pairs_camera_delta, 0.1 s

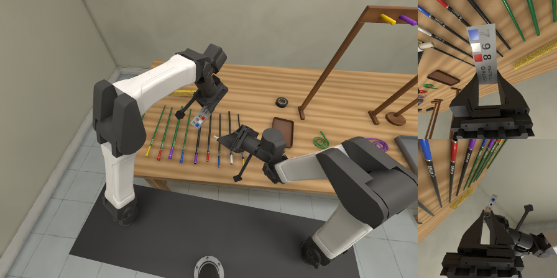R 45 6 655, -75 -47 47, -49 -9 -87, 14. L -6 -120 684, 23 18 96, -74 -60 29, 39. Camera 1492, 0 -53 -85

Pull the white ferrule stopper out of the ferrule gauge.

R: position x=+6 y=-1 z=-8 rotation rx=+2.5 ry=+1.0 rz=-0.6 grip=-10 | L: position x=+10 y=+6 z=-4 rotation rx=-1.1 ry=+1.7 rz=-0.1 grip=-10
